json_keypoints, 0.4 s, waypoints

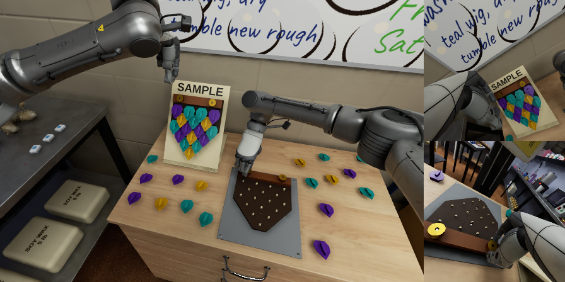R 613 -76 43, 1 -1 -100, -90 44 -1, 10, tips 16 33 134, 16 73 135, 6 47 79, -11 44 70. L 654 164 362, 0 0 -100, -100 0 0, 5, tips 17 -35 122, 19 -66 124, 7 -47 80, -11 -44 71. Base. Camera 139 10 631, 72 7 -69, 9 -100 0
{"right": {"points": [612.3, -74.8, 162.5, 626.7, -82.2, 42.6, 599.3, -68.9, 42.4], "thumb": [15.7, 33.2, 133.9], "index": [16.5, 72.5, 135.0], "middle": [6.4, 47.2, 79.0], "ring": [-10.6, 43.5, 70.5]}, "left": {"points": [654.7, 163.8, 481.5, 642.0, 163.6, 361.5, 666.8, 163.7, 361.5], "thumb": [17.2, -35.3, 122.3], "index": [18.7, -65.8, 124.1], "middle": [6.9, -46.8, 80.5], "ring": [-10.7, -43.6, 71.1]}, "base": [0.0, 0.0, 0.000]}

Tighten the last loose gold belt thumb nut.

{"right": {"points": [612.6, -76.3, 162.8, 616.0, -87.0, 42.9, 609.9, -68.0, 42.7], "thumb": [16.6, 43.4, 131.0], "index": [17.7, 63.6, 132.9], "middle": [6.5, 47.2, 76.7], "ring": [-10.6, 43.1, 68.4]}, "left": {"points": [654.5, 162.3, 482.0, 641.8, 162.2, 362.0, 666.5, 162.2, 362.0], "thumb": [16.9, -34.9, 122.3], "index": [18.6, -65.8, 124.1], "middle": [6.8, -46.8, 80.6], "ring": [-10.6, -43.5, 70.9]}, "base": [-0.2, 0.1, 0.000]}
